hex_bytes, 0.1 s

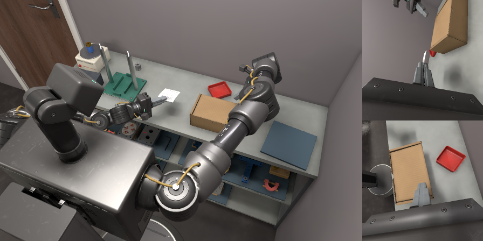R 210 971 851, -49 85 19, 37 0 93, 0. L -113 973 850, 85 14 51, -6 98 -16, 0. Base. Camera 1123, -3 80 60, 100 4 0

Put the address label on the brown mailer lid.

800800800800800800FFF8E08078D581F811818FFA800800800
